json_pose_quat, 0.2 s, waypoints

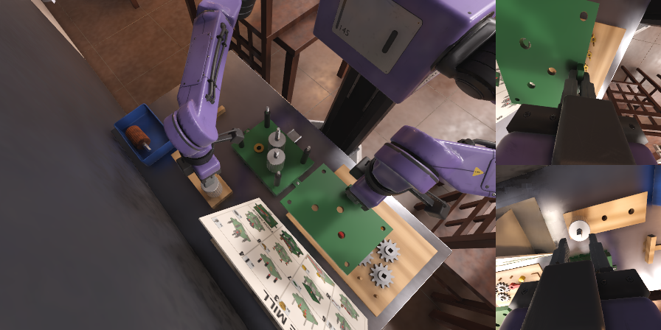R 641 11 169, 15 -1 -99, 0 -100 1, 36. L 396 273 212, 0 0 -100, -100 -6 0, 10. Base. Camera 633 249 736, -16 -32 -93, -80 59 -6
{"right": {"position": [0.641, 0.011, 0.169], "rotation": [0.004, 0.997, -0.001, 0.076], "gripper": 0.036}, "left": {"position": [0.396, 0.273, 0.212], "rotation": [0.002, 0.729, -0.685, -0.001], "gripper": 0.010}, "base": [0.000, 0.000, 0.000]}

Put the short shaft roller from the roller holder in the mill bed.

{"right": {"position": [0.640, 0.010, 0.169]}, "left": {"position": [0.395, 0.272, 0.215], "rotation": [-0.004, 0.729, -0.685, 0.004], "gripper": 0.000}}
